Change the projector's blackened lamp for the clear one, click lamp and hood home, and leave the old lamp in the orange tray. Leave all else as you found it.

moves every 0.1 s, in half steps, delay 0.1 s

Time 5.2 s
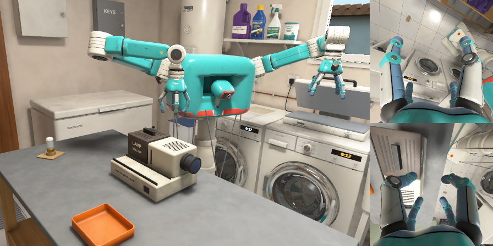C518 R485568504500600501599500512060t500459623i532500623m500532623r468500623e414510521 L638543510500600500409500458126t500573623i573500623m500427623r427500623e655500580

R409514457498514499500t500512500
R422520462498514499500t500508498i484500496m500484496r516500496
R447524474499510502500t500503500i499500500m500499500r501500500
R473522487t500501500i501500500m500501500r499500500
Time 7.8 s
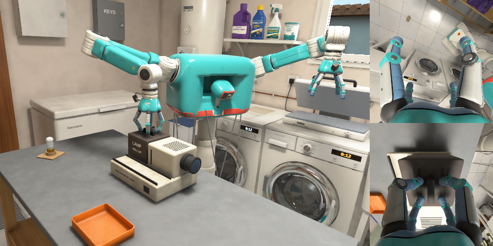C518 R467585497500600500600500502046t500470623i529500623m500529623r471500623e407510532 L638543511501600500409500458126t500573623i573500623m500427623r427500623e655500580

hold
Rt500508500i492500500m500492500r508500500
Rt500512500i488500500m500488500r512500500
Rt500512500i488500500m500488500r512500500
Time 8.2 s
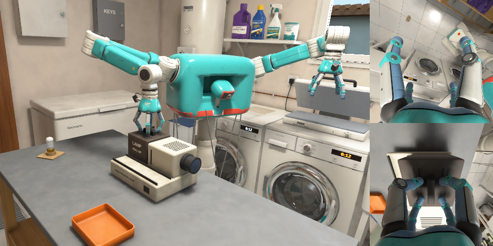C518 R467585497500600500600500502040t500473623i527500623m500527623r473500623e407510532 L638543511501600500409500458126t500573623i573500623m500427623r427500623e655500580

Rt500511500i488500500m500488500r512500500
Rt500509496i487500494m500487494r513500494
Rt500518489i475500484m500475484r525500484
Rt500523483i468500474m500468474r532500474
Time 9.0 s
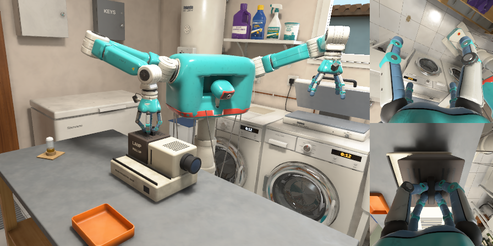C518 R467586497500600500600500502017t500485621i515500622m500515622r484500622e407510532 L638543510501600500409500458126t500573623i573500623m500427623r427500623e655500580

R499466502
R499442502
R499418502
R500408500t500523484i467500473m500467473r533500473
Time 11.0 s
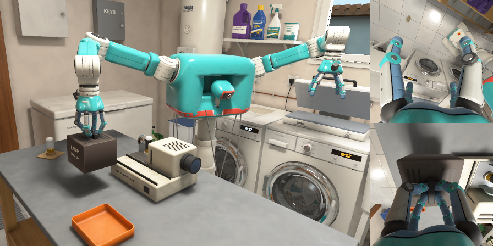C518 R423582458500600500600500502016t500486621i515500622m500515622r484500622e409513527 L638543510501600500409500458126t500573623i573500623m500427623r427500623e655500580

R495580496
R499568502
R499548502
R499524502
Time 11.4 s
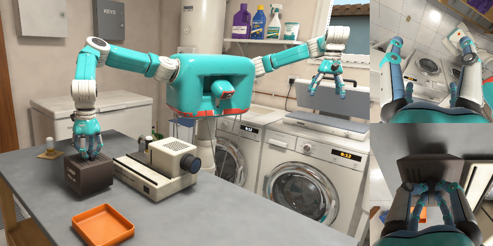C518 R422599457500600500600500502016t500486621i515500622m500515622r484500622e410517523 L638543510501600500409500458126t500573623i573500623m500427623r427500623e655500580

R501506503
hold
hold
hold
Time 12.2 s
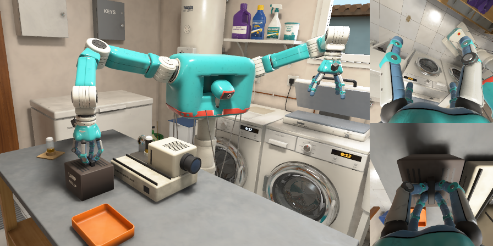C518 R422601457500600500600500502019t500484622i516500622m500516622r484500622e410518523 L638543510501600500409500458126t500573623i573500623m500427623r427500623e655500580

Rt500497499i503500499m500503499r497500499
R499494502t500492500i509500500m500509500r491500500
R499494502t500487501i513500500m500513500r487500500
R499490502t500489501i511500501m500511501r489500501
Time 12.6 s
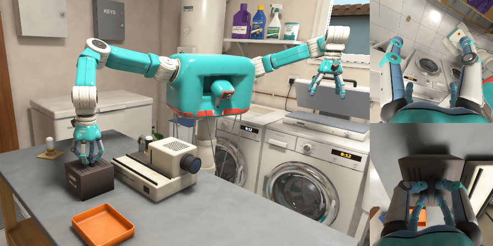C518 R422601457500600500600500502030t500478622i521500622m500521622r478500622e410518523 L638543510501600500409500458126t500573623i573500623m500427623r427500623e655500580

R503478505t500494501i506500501m500506501r494500501
R510464509t500499501
R525454525
R541450541
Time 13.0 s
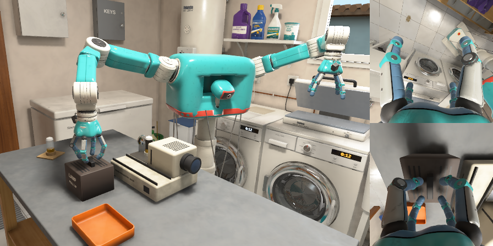C518 R423595459500600500600500502046t500470623i530500623m500530623r470500623e409515526 L638543510501600500409500458126t500573623i573500623m500427623r427500623e655500580

R558454553
R568464562
R575472567
R575476567
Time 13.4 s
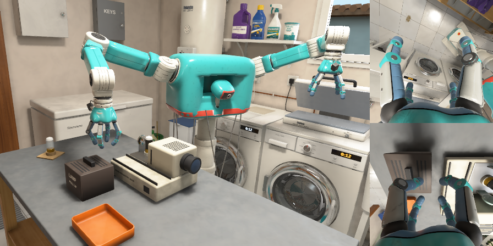C518 R437587471500600500600500502046t500471623i530500623m500530623r470500623e406510534 L638543510501600500409500458126t500573623i573500623m500427623r427500623e655500580

R575476567
R575476567
R575478567
R574482564
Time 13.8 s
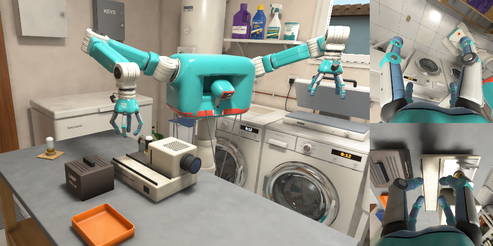C518 R453582485499600500600501502046t500471623i530500623m500530623r470500623e406508537 L638543510501600500409500458126t500573623i573500623m500427623r427500623e655500580

R563492557
R550504546
R532514530
R517518514
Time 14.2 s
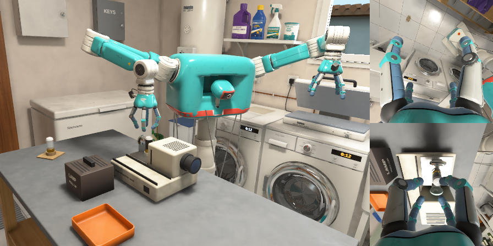C518 R466582496500600500600500502046t500471623i530500623m500530623r470500623e407509534 L638543510501600500409500458126t500573623i573500623m500427623r427500623e655500580

R504512506
hold
hold
hold
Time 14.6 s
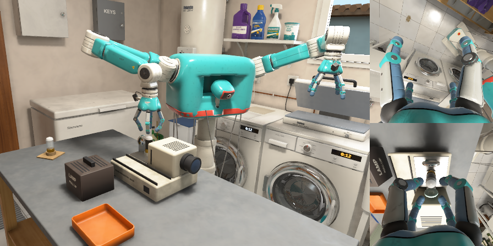C518 R467584497500600500600500502046t500471623i530500623m500530623r470500623e407509533 L638543510501600500409500458126t500573623i573500623m500427623r427500623e655500580

hold
hold
R500514500
R501530498
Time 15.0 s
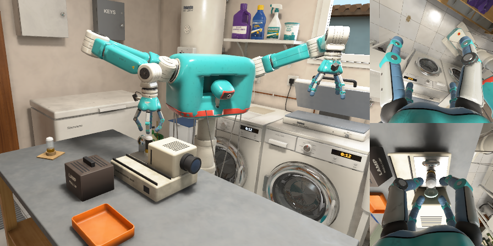C518 R467584497500600500600500502046t500471623i530500623m500530623r470500623e407509532 L638543510501600500409500458126t500573623i573500623m500427623r427500623e655500580

R501544498
R498550499
R499542502
R499528502
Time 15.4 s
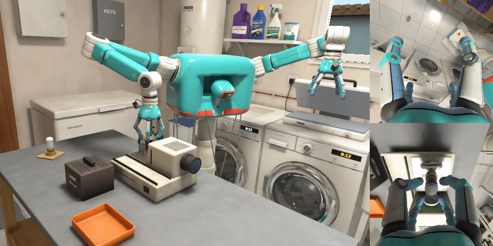C518 R467595497500600501600500502046t500471623i530500623m500530623r470500623e408513528 L638543510501600500409500458126t500573623i573500623m500427623r427500623e655500580

R499512502
R499502502
hold
hold
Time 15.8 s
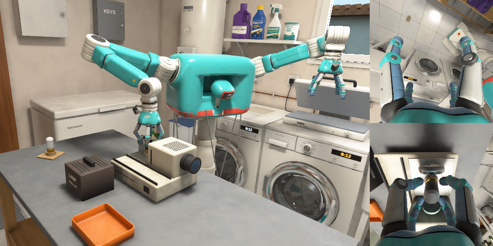C518 R467597497500600500600500502046t500471623i530500623m500530623r470500623e409513528 L638543510501600500409500458126t500573623i573500623m500427623r427500623e655500580

Rt500509500i492500500m500492500r509500500
Rt500512500i488500500m500488500r512500500
Rt500513500i488500500m500488500r512500500
Rt500509500i488500500m500488500r512500500
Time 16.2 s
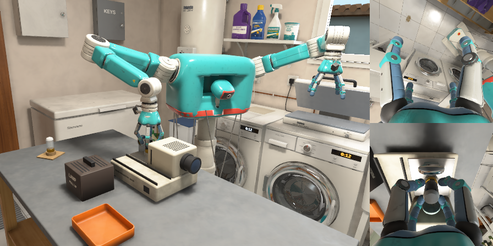C518 R467597497500600500600500502030t500479623i523500623m500523623r477500624e409513528 L638543510501600500409500458126t500573623i573500623m500427623r427500623e655500580

Rt500508495i488500494m500488494r512500494
Rt500521487i472500481m500472481r528500481
Rt500531475i460500463m500460463r540500463
Rt500532475i460500462m500460462r541500462
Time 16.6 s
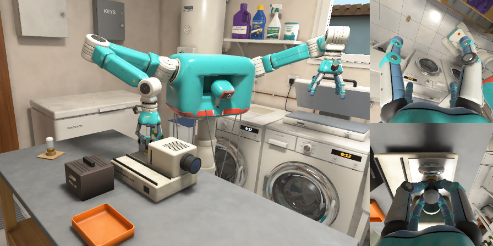C518 R467598497500600500600500502023t500482623i518500623m500518623r482500623e409514528 L638543510501600500409500458126t500573623i573500623m500427623r427500623e655500580

Ri461500463m500460463r540500463
Rt500530476i461500464
R500484500
R500464500r539500464
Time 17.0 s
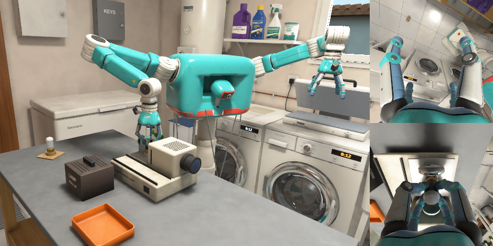C518 R467598497500600500600500502022t500483622i517500622m500518622r482500622e409513528 L638543510501600500409500458126t500573623i573500623m500427623r427500623e655500580

R499438502
R499416502
R499410496
R497416484497498501500
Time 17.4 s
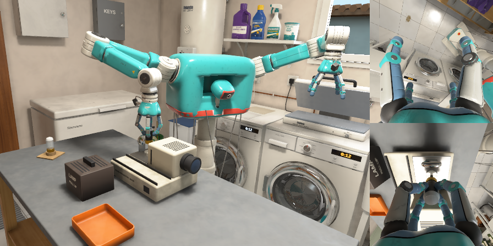C518 R467583497500600500600500502022t500483622i517500622m500518622r483500622e407509533 L638543510501600500409500458126t500573623i573500623m500427623r427500623e655500580

R491434463493494502500
R486454439487490506500
R484472427484488510500
R484484427484486510500
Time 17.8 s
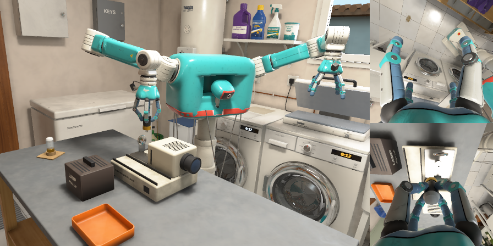C518 R465571486497600493600504507022t500483622i517500622m500518622r483500622e408509531 L638543511501600500409500458126t500573623i573500623m500427623r427500623e655500580

R488492441485488508500
R491496463485488508500
R491504463482486509500
R489516444478482510500
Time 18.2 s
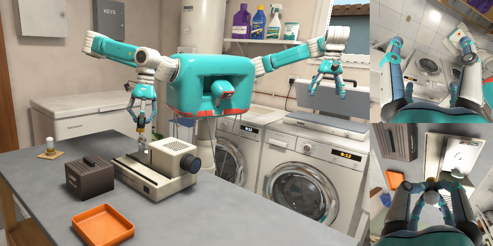C518 R463570476493598483598510515022t500483622i517500622m500518622r483500622e409510529 L638543510501600500409500458126t500573623i573500623m500427623r427500623e655500580

R483526423475482511500
R479532409477484511500t500530478i461500465
R477536404482484511500
R477536402483486507500
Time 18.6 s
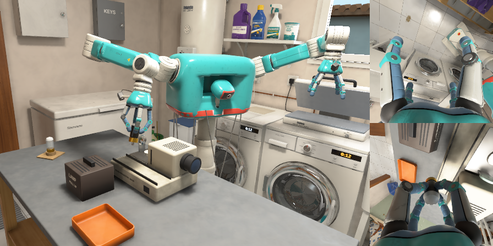C518 R459576456488593465594522526022t500483622i517500622m500518622r483500622e412515522 L638543510501600500409500458126t500573623i573500623m500427623r427500623e655500580

R477536402483488507500
R477538402482488509500e526528460
R479538403482486509500
R479534403478482510500
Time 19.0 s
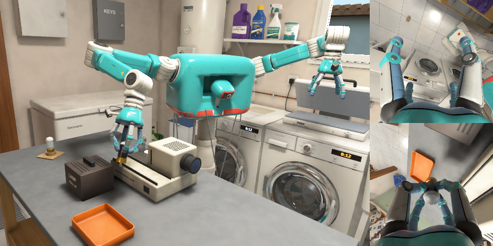C518 R454585434487587453590531532022t500483622i517500622m500518622r483500622e417521513 L638543510501600500409500458126t500573623i573500623m500427623r427500623e655500580

R477538404478482510500
R477538402480484510500
R480540407480486510500
R483544418480484510500
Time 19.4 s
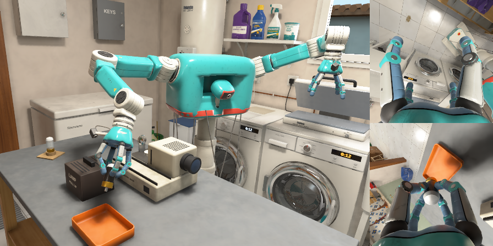C518 R450593413487578439583542537022t500483622i517500622m500518622r483500622e424531505 L638543510501600500409500458126t500573623i573500623m500427623r427500623e655500580

R485540443483486507500
R491532470488492504500
R497520489
R499508497
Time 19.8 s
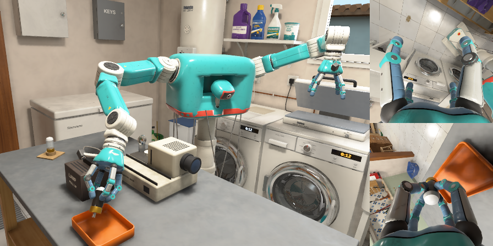C518 R447602402489571430577550539022t500483622i517500622m500518622r483500622e429538502 L638543510501600500409500458126t500573623i573500623m500427623r427500623e655500580

hold
hold
hold
hold
R499510502
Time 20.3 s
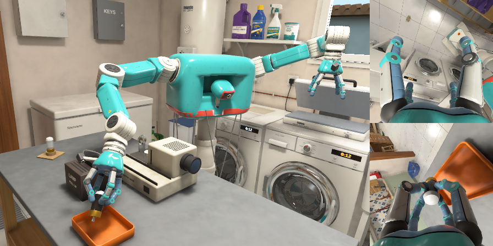C518 R447603401489571430578550539022t500483622i517500622m500518622r483500622e429539502 L638543510501600500409500458126t500573623i573500623m500427623r427500623e655500580

R499528502
R499544502
R499550502
R499540502
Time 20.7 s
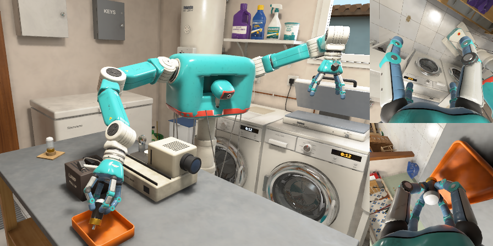C518 R447612401489571430578550539022t500483622i517500622m500518622r483500622e431544501 L638543510501600500409500458126t500573623i573500623m500427623r427500623e655500580

R501526503
R499510502
R499500502
hold
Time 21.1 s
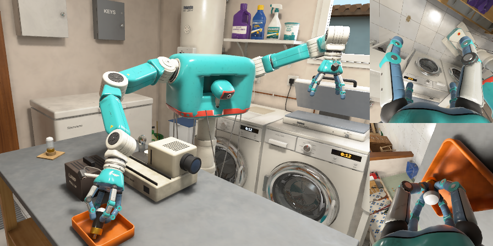C518 R448616401489571430578550538022t500483622i517500622m500518622r483500622e432546501 L638543510501600500409500458126t500573623i573500623m500427623r427500623e655500580

hold
Rt500523485i467500475m500466474r533500475
Rt500509496i487500494m500486494r513500494
Rt500499500i501500500m500501500r499500500
Rt500498500i502500500m500502500r498500500
Rt500497500i503500500m500503500r497500500
Rt500497500i503500500m500503500r497500500
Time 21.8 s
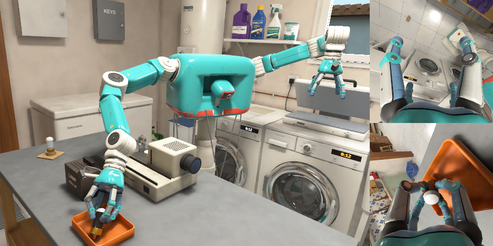C518 R448616401489571430578550538027t500480622i520500623m500520623r480500623e432546501 L638543510501600500409500458126t500573623i573500623m500427623r427500623e655500580

Rt500487500i512500500m500513500r487500500
Rt500489500m500511500r489500500
Rt500491500
hold
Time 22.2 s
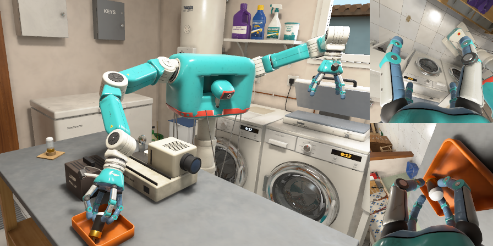C518 R448615401489571430578550538047t500469622i530500623m500530623r470500623e432546501 L638543510501600500409500458126t500573623i573500623m500427623r427500623e655500580

R499494502
R499478502t500500501i501500501r499500501
R499458502t500500501
R496440505
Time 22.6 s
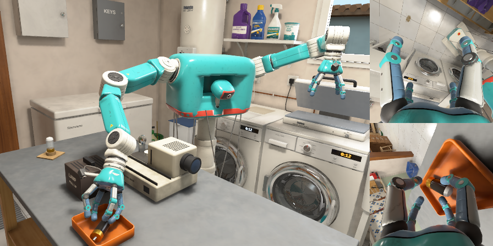C518 R447613401489571430578550538051t500468623i533500623m500532623r468500623e431544501 L638543510501600500409500458126t500573623i573500623m500427623r427500623e655500580

R492432512
R477436530505504497500
R462444553511510493500
R447458571513512492500
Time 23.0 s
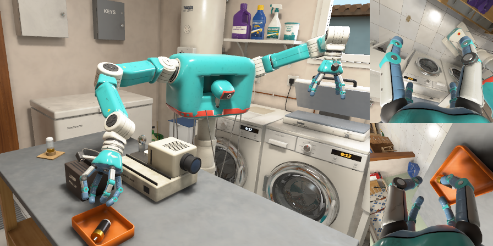C518 R444600406488572432579548538051t500468623i533500623m500532623r467500624e423534507 L638543510501600500409500458126t500573623i573500623m500427623r427500623e655500580

R439472583515510492500
R438480587515510492500
R435482588515512494500
R435482588515512494500
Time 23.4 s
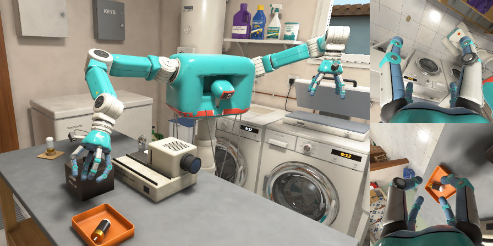C518 R431594423487580441585540536051t500468623i533500623m500532623r467500624e412523519 L638543510501600500409500458126t500573623i573500623m500427623r427500623e655500580

R435484588515512492500
R435488588515512492500
R436490586516512490500
R436492586518514489500
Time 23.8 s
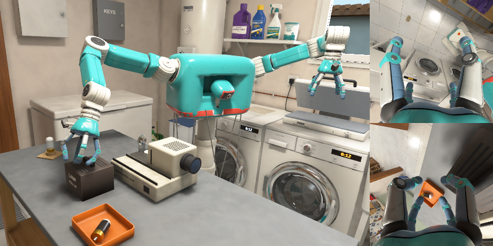C518 R419592440486585450589533532051t500468623i533500623m500532623r467500624e407514530 L638543510501600500409500458126t500573623i573500623m500427623r427500623e655500580

R436494586520516490500
R435496588520516490500e492468550
R437496589518514491500
R438498587518512491500
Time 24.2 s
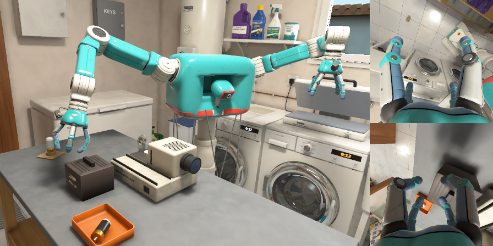C518 R403591462489593465595521525051t500468623i533500623m500532623r467500624e405504544 L638543510501600500409500458126t500573623i573500623m500427623r427500623e655500580

R435498588517512493500
R433498588513512494500
R435498588513510494500
R435498588513510494500
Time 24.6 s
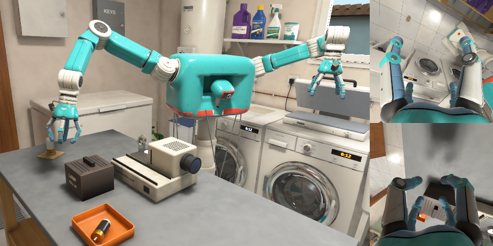C518 R391591478491596475597514519051t500468623i533500623m500532623r467500624e405499552 L638543510501600500409500458126t500573623i573500623m500427623r427500623e655500580

R435498588513510494500
R435498588513510494500
R435498588515510494500
R435500588515512494500
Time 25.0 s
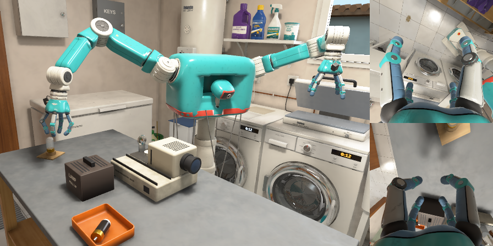C518 R375592500494599486599507512051t500468623i533500623m500532623r467500624e404497562 L638543510501600500409500458126t500573623i573500623m500427623r427500623e655500580

R436502584513512494500
R443510578513510492500
R451520566513510494500
R469526543509506497500
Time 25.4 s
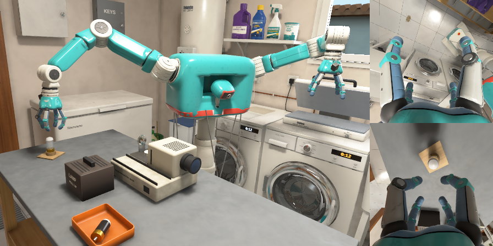C518 R362593518499600497600501504051t500468623i533500623m500532623r467500624e403500564 L638543511501600500409500458126t500573623i573500623m500427623r427500623e655500580

R485524520
R496514507502502501500
hold
R499498502500500500500
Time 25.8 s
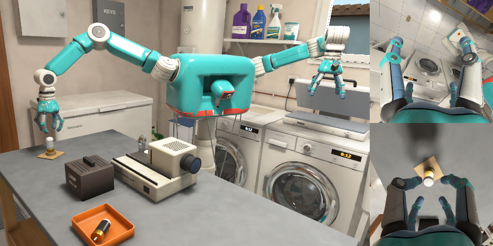C518 R359598522500600500600500501051t500468623i533500623m500532623r467500624e402502562 L638543510501600500409500458126t500573623i573500623m500427623r427500623e655500580

hold
hold
hold
R496512494
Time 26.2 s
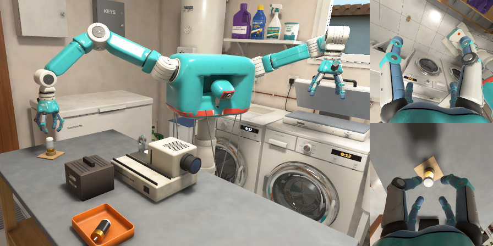C518 R359598522500600500600500502051t500468623i533500623m500532623r467500624e402502562 L638543511501600500409500458126t500573623i573500623m500427623r427500623e655500580

R493526489
R495544490
R497556497
R498548499
